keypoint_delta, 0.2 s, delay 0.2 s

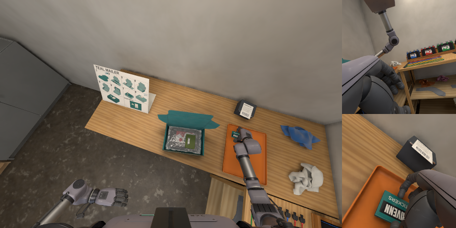R 505 876 163, 1 100 2, 44 -2 90, 27, tips 15 18 109, 23 76 110, 5 44 64, -12 42 57, -28 39 52. L -273 776 -234, 56 76 -34, -83 53 -17, 30, tips 15 -24 124, 23 -70 125, 5 -69 125, -13 -69 122, -33 -71 109. Base. Head 0 69. Camera 1685, 0 93 36, 100 0 0

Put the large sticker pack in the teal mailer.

R500482500506500512493500486t501505499i500496499m500500500r500500500l500500500 L500500500t500500500i500500500m500500500r500500500l500500500 B500500500 E500500
